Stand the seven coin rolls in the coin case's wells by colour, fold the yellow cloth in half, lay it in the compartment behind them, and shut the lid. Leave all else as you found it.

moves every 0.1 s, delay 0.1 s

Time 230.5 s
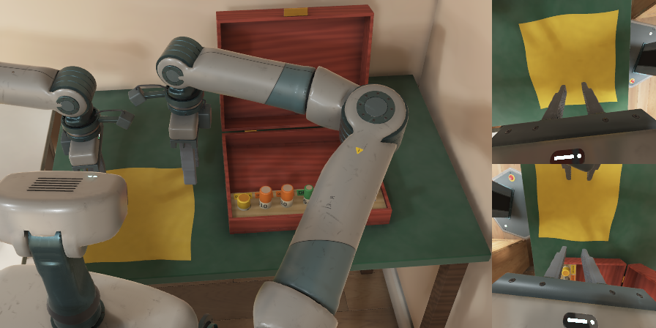C544 R471735486501600500498500600038e548673455 L423748484503600501508500400039e335674476

R491557499500498501500 L477530499
R498551499 L492521499
R500540499
R501523499
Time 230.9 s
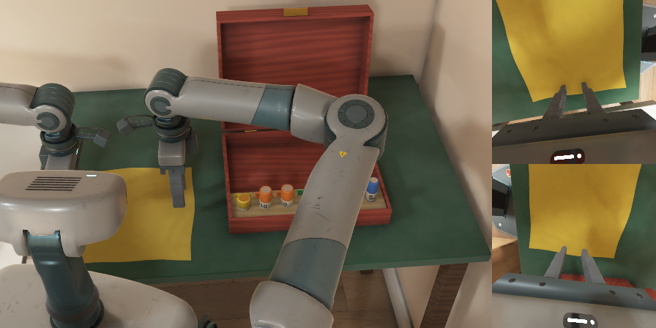C544 R467752486500600500495500600038e547682459 L414757484501600500504500400039e331679475

hold
hold
hold
hold
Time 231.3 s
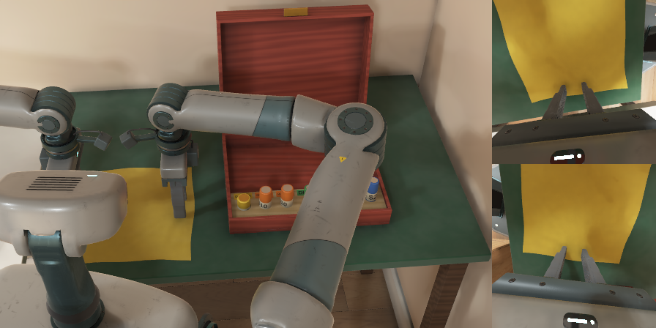C544 R467758486500600500495500600038e547686460 L414758484500600500504500400039e331679475

hold
hold
R502499498 L502499499
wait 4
R501502500 L500501498500499500500
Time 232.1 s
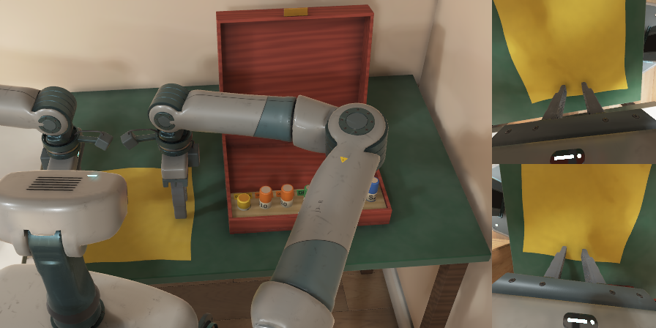C544 R467758486500600500495500600038e548686459 L415758484500600500504500400039e331679475

R500506500500498500500 L499505497501498500500
R500509500 L498507497
R500508500 L499507498500498500500
R500506500 L500505498500499500500
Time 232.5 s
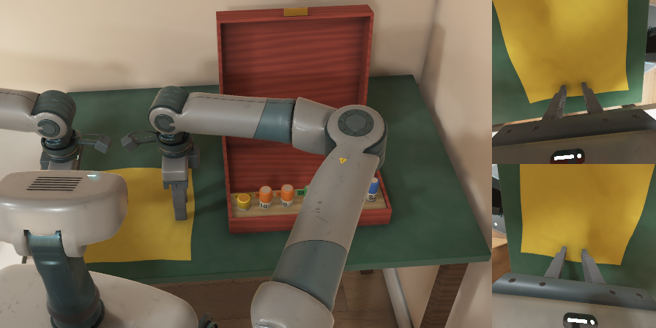C544 R467760486500600500494500600038e548687460 L414760483500600500506500400039e331680475

R500506500 L500505498500499500497
R500505500500500500490 L500504498500500500490
L500503499
R501504500
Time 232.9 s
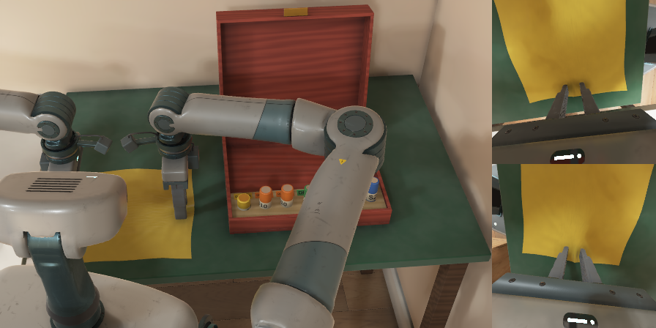C544 R467760486500600500494500600029e547687460 L414760483500600500507500400030e331681475

hold
R501503500500500500490 L500502500500500500490
hold
L500502500
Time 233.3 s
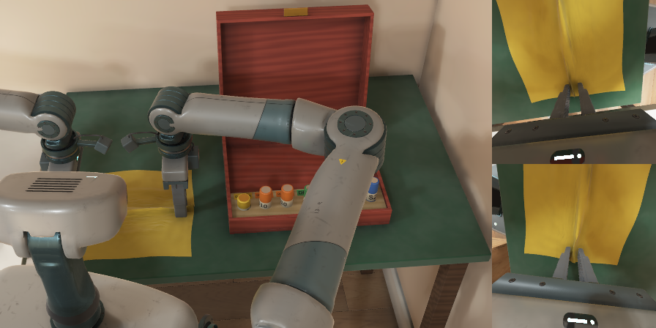C544 R467760487500600500494500600019e547687460 L414760483500600500507500400020e331681475

hold
R500503499500499500493 L500502500500500500492
hold
hold
R500503499500500500500
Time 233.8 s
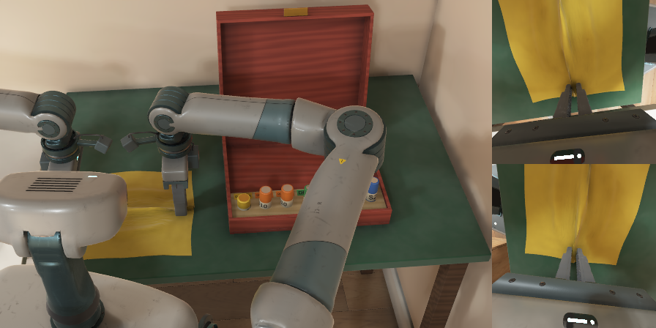C544 R467760487500600500494500600013e547687460 L414760483500600500507500400013e330681475

R501503499500500500494 L500502499500500500494
R501503499500500500494 L500502499500500500494
L500503499500500500495
hold
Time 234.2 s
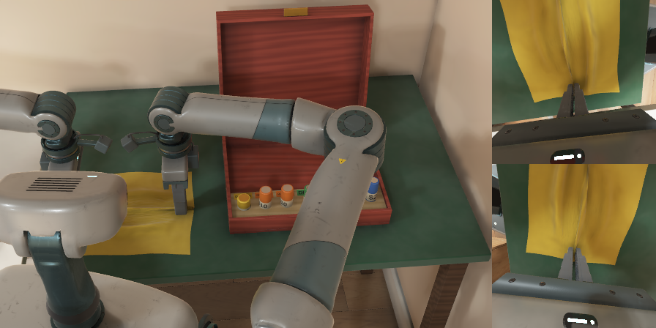C544 R467760487500600500494500600007e547687460 L414760483500600500507500400002e330681475

L500502499
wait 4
L500503499
hold
L500502499
hold
hold
R501504499 L500503499
hold
R501503499 L500502499
hold
hold
L500503499
hold
L500502499
hold
R501504499
hold
R501503499 L500503499
hold
hold
L500502499
R501504499
hold
R501503499
L500503499
hold
hold
L500502499
R501504499
hold
hold
R501503499 L500503499
hold
hold
L500502499
hold
R501504499
hold
R501503499 L500503499
hold
hold
L500502499
hold
hold
R501491499 L500489499
R501477499 L500475499
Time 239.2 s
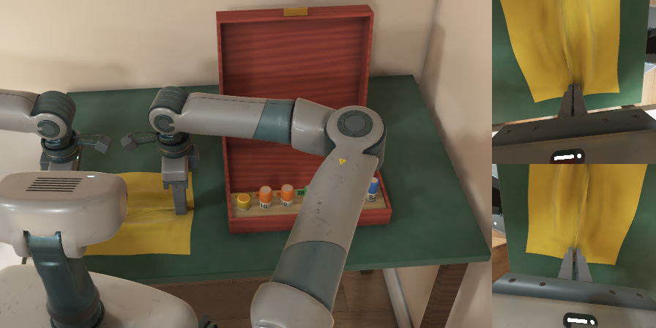C544 R467760487500600500494500600007e547688460 L414760483500600500507500400002e330681475

R502461499 L501460500501500500500
R503451499502500500500 L503451499
R508444502503500500500 L507444502503500501500e509470494
R511440505504500500500e506466487 L511440504504500501500e514466495
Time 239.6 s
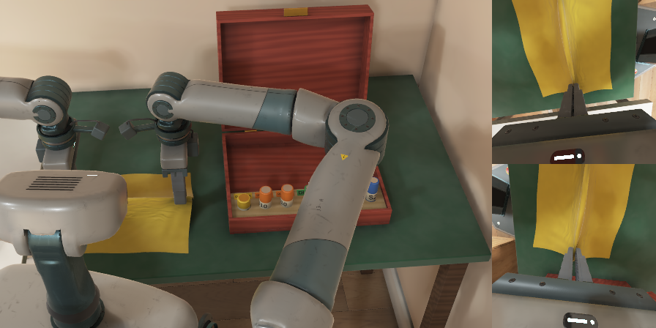C544 R467747487500600501493499600007e548679458 L415747483501600501507501400002e331674473

R516437508505500500500e508466484 L516437507505500501500e518464496
R520438510505500500500e510468483 L520438508505499501500e523465498
R528444514506499501500e516475482 L529444513506499501500e531466502
R538453519506499501500 L537453518507499501500e540469507
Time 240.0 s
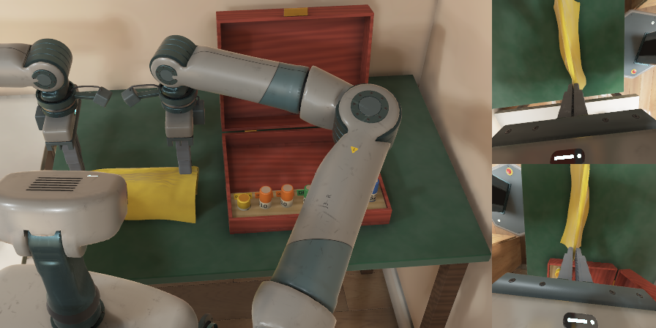C544 R472729489500600506493494600007e550670453 L419729486500600506507506400002e335664472

R548467524506499500500 L547467524507500501500e549474512
R555481528506500500500 L554480527506500501500e554481515
R558491530506500500500 L558491529506500500500e557487517
R559496531506500500500 L559497530506500500500
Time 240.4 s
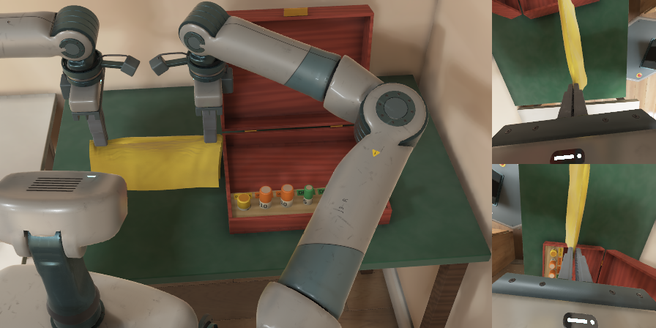C544 R488716499499599513493487599007e562667446 L436715495498599513507513401002e355653476

R559498530506500500500 L559499531507500500500
R559499531506500500500 L559500531507500500500
R559500531506500500500 L559500531507499500500
R559500531506500500500e521511487 L559501531506499500500e561501508
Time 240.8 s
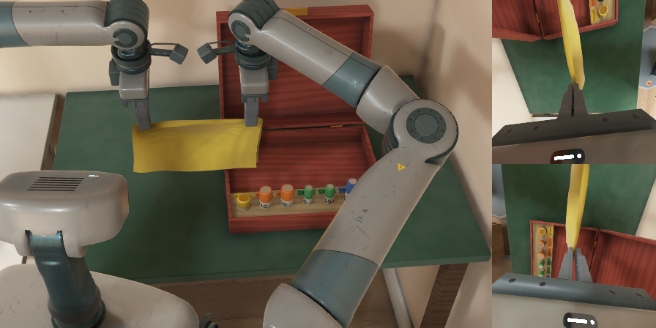C544 R506715508498598519492481598007e569670442 L453715504498598519507519402002e370652480

R559499531506500500500 L558501531506500500500e561502506
R559499531506500499500 L558500531506500499500e561504504
R558498530506500499500 L558500531507500499500e562507502
R558499531506500499500 L558501531507500500500e564510499
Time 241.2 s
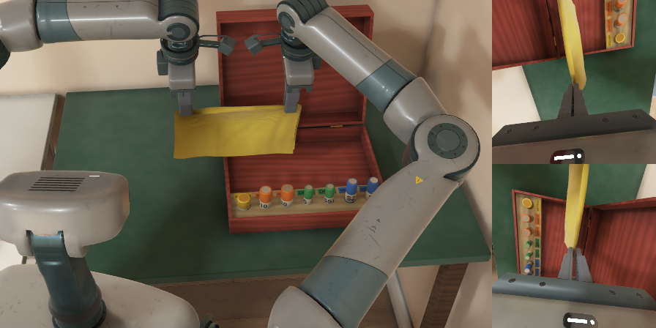C544 R526715519497597525492475597007e576674437 L473715515497597524508524403002e391652483

R557500531506500500500 L557501531507500500500e565512497
R556499530506500500500 L555500530506500500500e565514494
R547499525505500500500 L547500526506500500500
R536498519504500499500 L536500520
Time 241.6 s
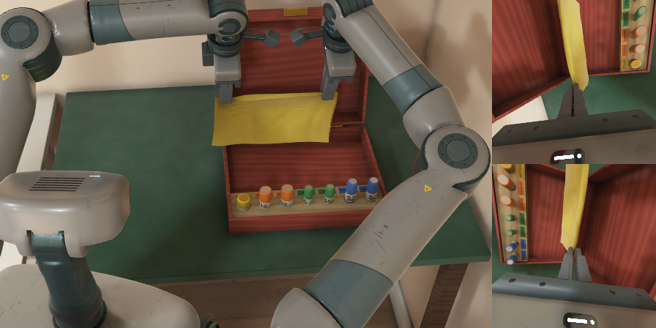C544 R546716530497595530492469595007e580677435 L493715525497595530508530405002e413655482

R521498511503500499500 L520500512
L508500506502500499500
hold
hold
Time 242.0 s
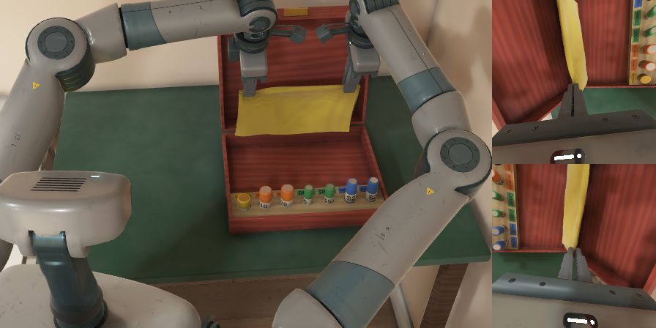C544 R556716535497594534492466594007e581678435 L503715531497594534508534406002e424658480

hold
hold
hold
hold
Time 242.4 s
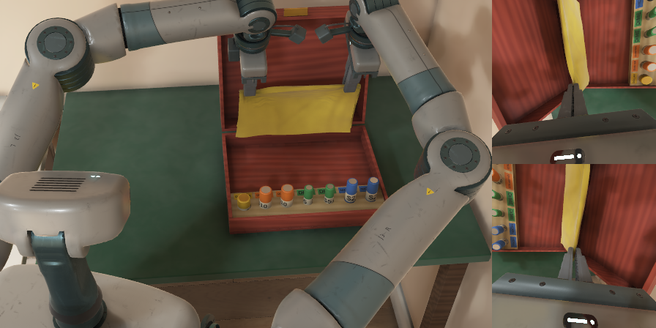C544 R556716535497594534492466594007e581678435 L503715531497594534508534406002e424658480

R497499499 L497499499
L496499499
hold
hold
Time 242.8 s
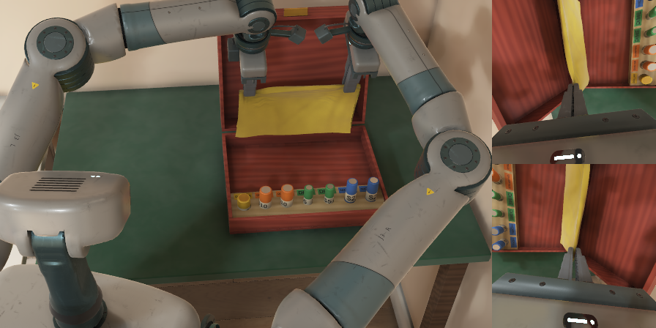C544 R555716535497594534492466594007e581678435 L503715531497594534508534406002e424658480

hold
L499499500
hold
hold
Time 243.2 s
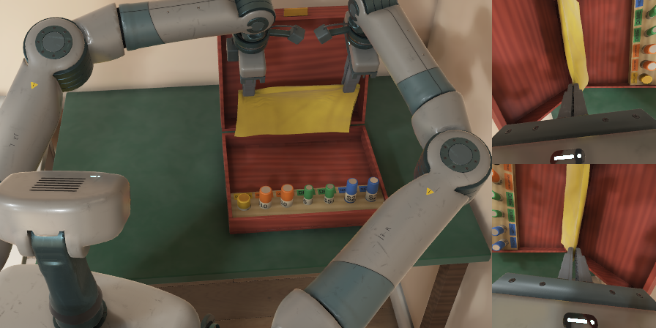C544 R555716535497594534492466594007e581678435 L502715531497594534508534406002e423658480

hold
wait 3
R499510500 L498511499
R499522499 L499523499
R500533497 L499534497
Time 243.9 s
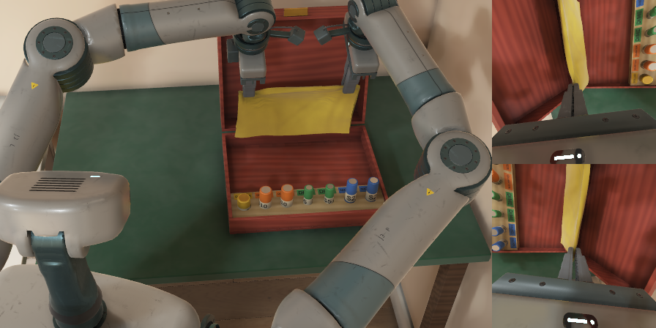C544 R555719535497594534492466594007e581680435 L502718531497594534508534406002e423659481

R500537494 L499537494e499514508
R500537487 L500537487
R500534480 L500534480
R501532475e519517483 L500532475
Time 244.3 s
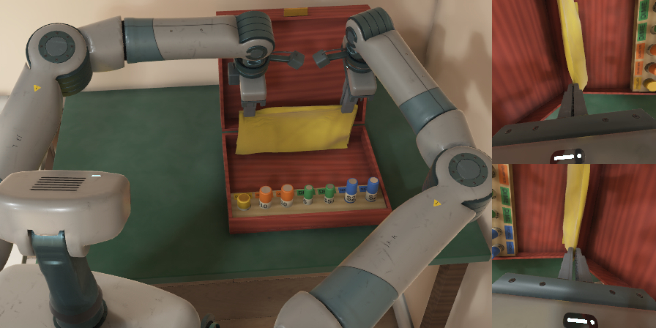C544 R555730533497594534492466594007e585685433 L503729528497594534508534406002e422662483

R501531472e519514481 L501531472
R501530472 L501530471
R501529471 L501530471
R502529471 L501529471
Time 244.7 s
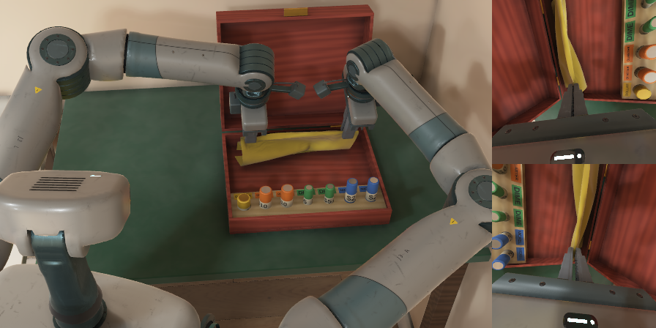C544 R556741524497594534492465593007e592691426 L503740519497594534508535407002e421665484

R502529470 L501529471
R502528469 L501528469
R501526468 L501526469e510506499
R501521470 L501521470e510504498
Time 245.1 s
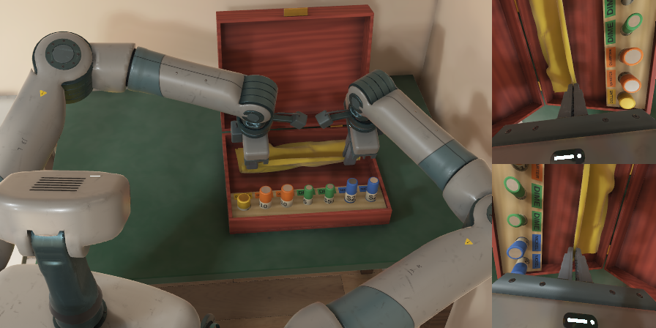C544 R557751514497594534492465593007e598696418 L504751510497594534508534406002e423668485

R501516473 L501516473
R500510482 L500510482
L499505490
hold
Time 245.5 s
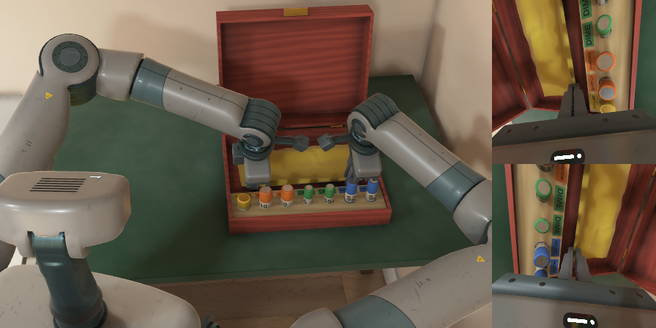C544 R558757506497594534492465594007e603700410 L505756501497594534508534406002e425669485

R499499499
hold
hold
R500498499500500500507 L499499500500500500512
hold
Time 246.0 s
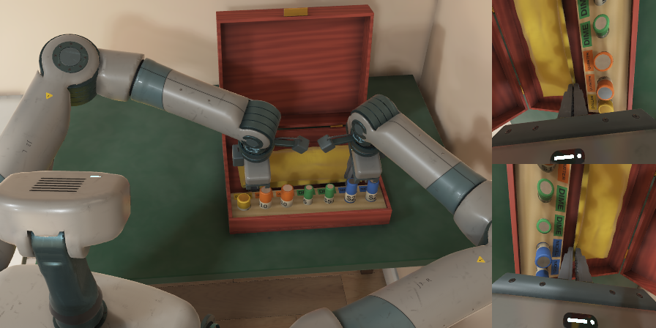C544 R558757506497594534492466594007e603700410 L505756501497594534508534406002e425669485

hold
hold
R499492496 L500492496
R500478492 L500479492
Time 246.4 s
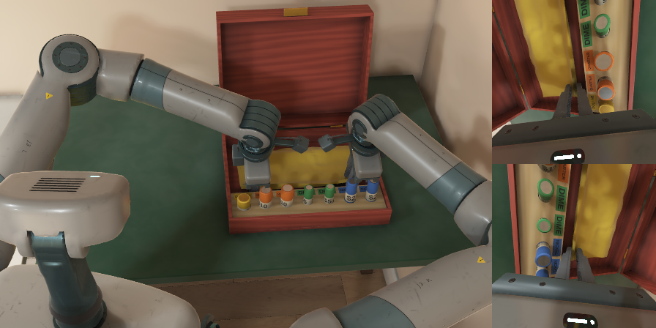C544 R558757506497594534492466594014e603700410 L505756501497594534508534406014e425669485

R499461488 L500463486
R497447487500501500500e500478495 L500450481
R494445492500505502500e497476500 L497444480
R490450501501511506500e494479506 L490441481
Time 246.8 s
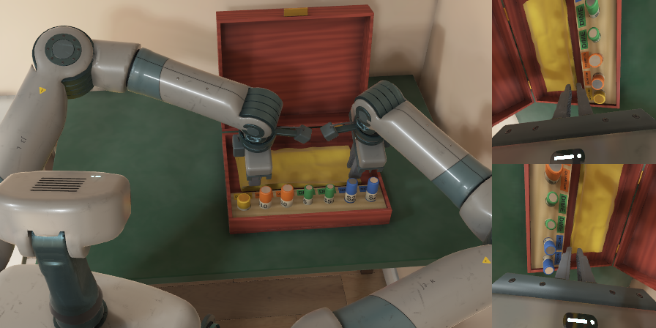C544 R558742502497594535494465594014e603693408 L505742496497594534508534406014e424660481

R486457510501516509540e491482512 L477449488
R483462518502519511540e489484516 L461461496
R482463522502520511540 L448475505500500500540
R481463523502521511518 L440486511500499500540e444491507
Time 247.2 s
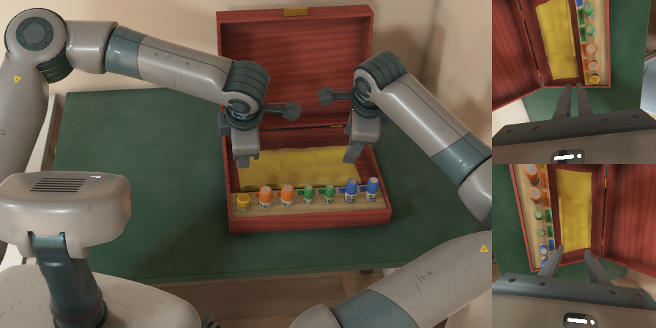C544 R554730506494593537513464592068e601688411 L497728493498594534508534406014e417653479

R481463523503521511500 L438493514500499500540e441496507
R482463523503520511500 L437496514500500501522e440499505
R482464523503520511500 L437497514e440502504
R482463524503520511500 L438497514e440504502
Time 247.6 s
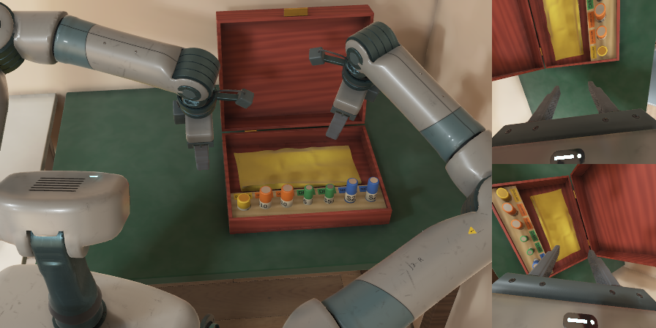C544 R547716515491591541543466584072e595682418 L474726499498594535508535407072e391650481

R482463524502520510500 L444497513
R482463523502520510500 L455497510
R482463523503520511500 L470498507
R482464523503521511500 L484498503
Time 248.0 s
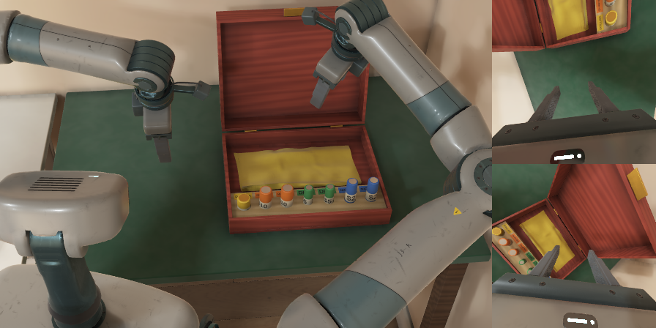C544 R542705522490589545563471572072e590677423 L459725502498594534508535406072e378651481

R483464523503521511500
R483464523503520511500
R483464523503520511500e475480517
R483463523503520511500
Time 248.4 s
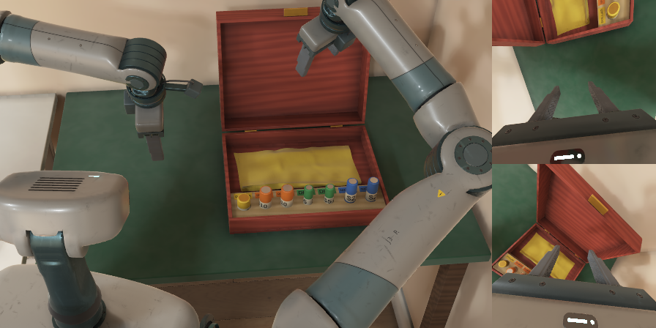C544 R536693531490586550582479554072e583671429 L456725503497594534508535406072e374652481

R483464523503520511500
R483465524503520511500
R485470526503520510500
R487478529503520510500
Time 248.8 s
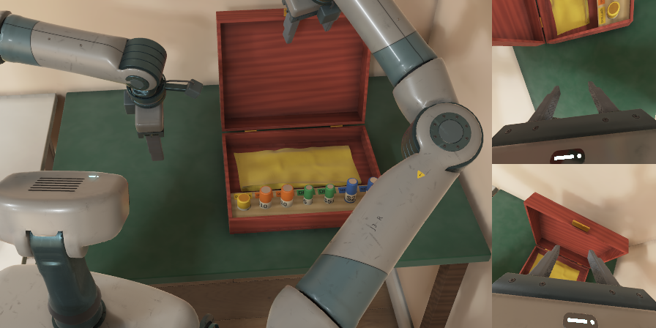C544 R530681540491583555595491529072e571663436 L456725503497594534508535406072e374652481

R491487529502518509500
R494495525502515508500
R497499518502510505500
hold
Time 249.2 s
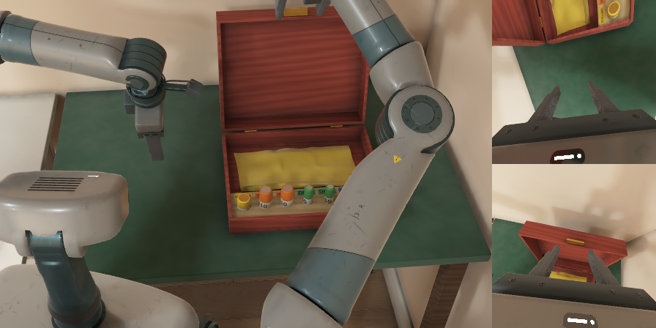C544 R527678548494582557599499512072e564661441 L456725503497594534508535406072e374652481

R500499503501502501500
hold
hold
hold
R498505505
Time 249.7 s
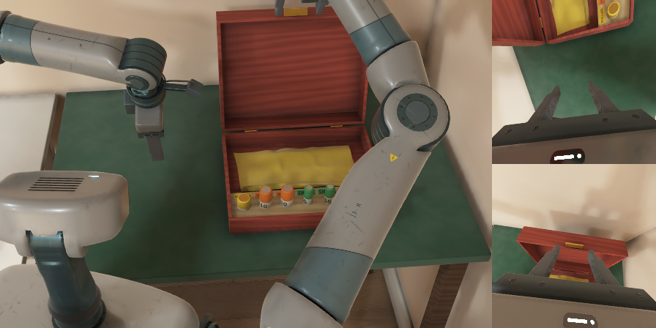C544 R527678550494581558600500509072e563662442 L456725503497594534508535406072e374652481

R497510512
R497513515
R498512515
R499508509501501499500e494503506
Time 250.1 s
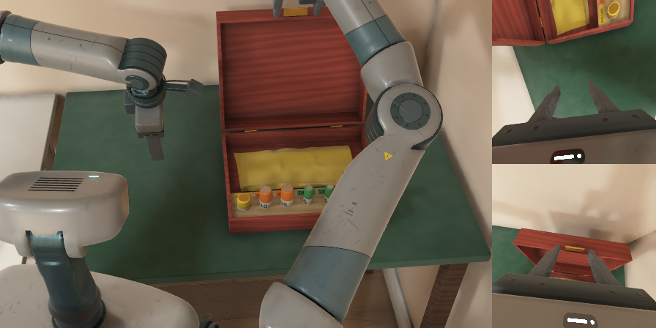C544 R527681554494581558600501510072e561663444 L456725503497594534508535406072e374652481

R499504504
hold
R499500500
hold
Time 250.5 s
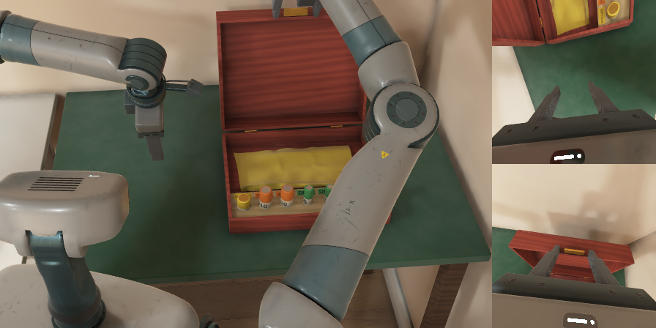C544 R527683556495581559600500509072e560664445 L456725503497594534508535407072e374652481

R499500500500500500460
R499500500500500500460
R500500500500500500460
R499500499500500500490
R499500498500500500490
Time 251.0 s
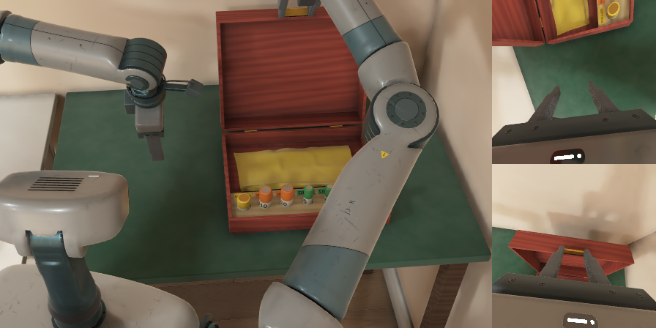C544 R527683556495581559600500509050e560664445 L456725503497594534508535406072e374652481

R500499494499500500490
R500498487
R501496474498500500500
R502495463496500500500
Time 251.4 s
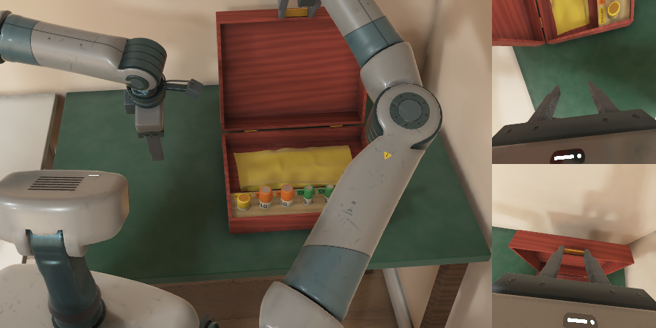C544 R527682553495581559600500509050e563663443 L456725503497594534508534406072e374652481

R503496451495500500500
R504498443494500500500e528495474
R504503439494499499500e530496471
R504507437493500499500
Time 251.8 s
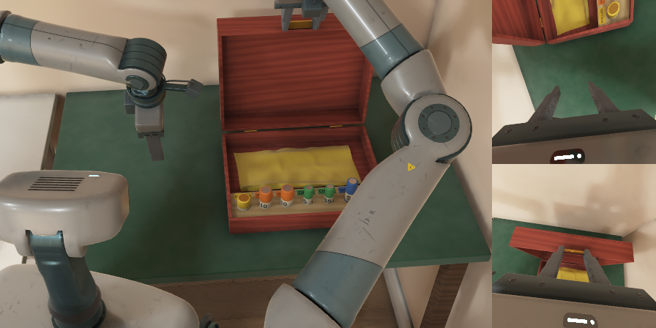C544 R528681536495583555600500509050e573662434 L456725503497594534508534406072e374652481

R504512438493500499500
R504516439493500499500
R504520441493499499500
R504524442493499499500e526509473
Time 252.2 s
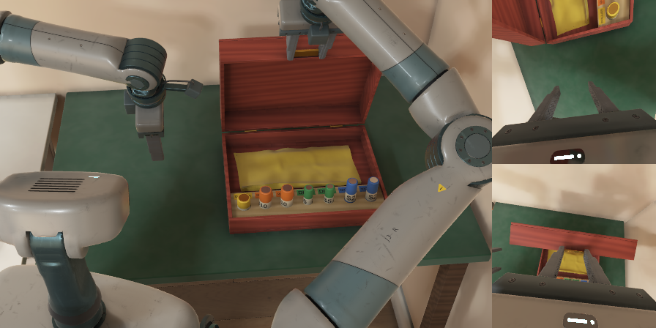C544 R530685518496586550600500508050e581663426 L456725503497594534508535406072e374652481

R504529445493499499500e525510473
R504532447493500499500
R503536450493500499500
R503540452493500499500
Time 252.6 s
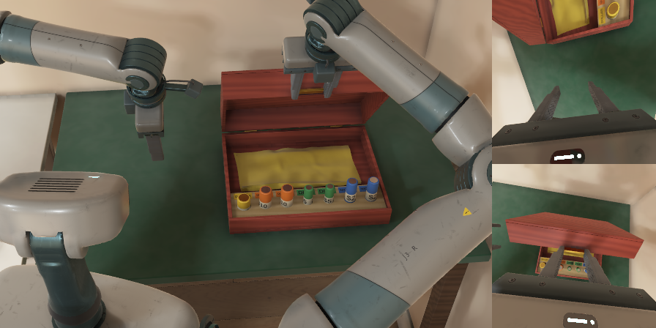C544 R532696497496590544600500509050e592667414 L456725503497594534508534406072e374652481

R503543456494500499500
R502546459494500499500
R502549463494500499500
R502551467494500500500e514522486
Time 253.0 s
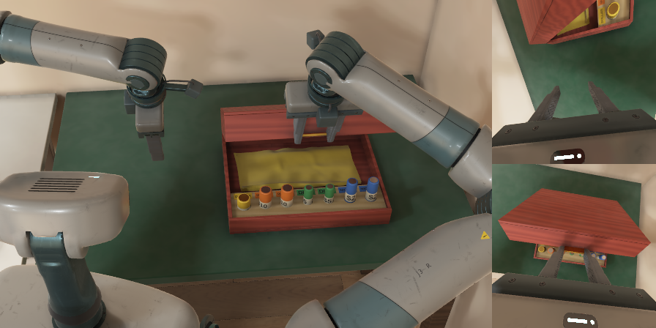C544 R533710484497592538600500509050e597673409 L456725503497594534508534406072e374652481

R502553471494500499500e512522489
R501554476494500499500e510521492
R501552481494500500500
R500548486495500500500
